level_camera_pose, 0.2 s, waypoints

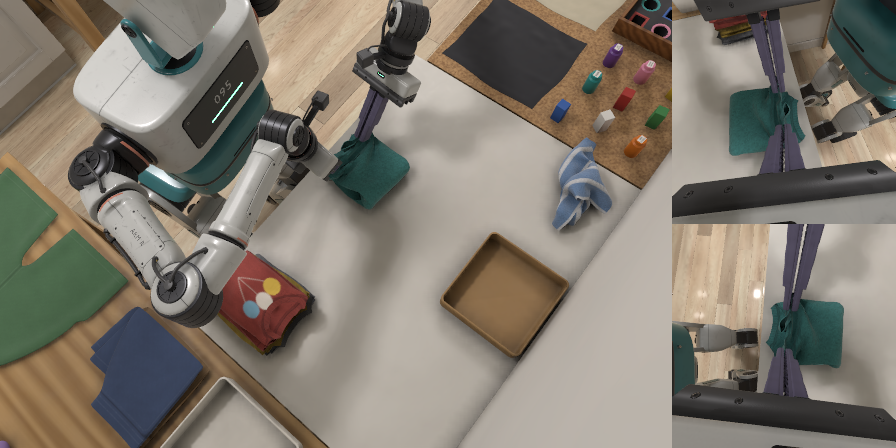R -111 1005 507, 21 95 23, 71 1 -70, 3. L -41 1003 579, -37 85 -38, -71 0 70, 4. Base. Camera 1065, -9 93 35, 100 10 0
R472751377521595523571501430003 L490751395463585462429500570004 B500500500

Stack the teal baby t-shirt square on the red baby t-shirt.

R472752377521595523571501430002 L490752395463585462429500570003
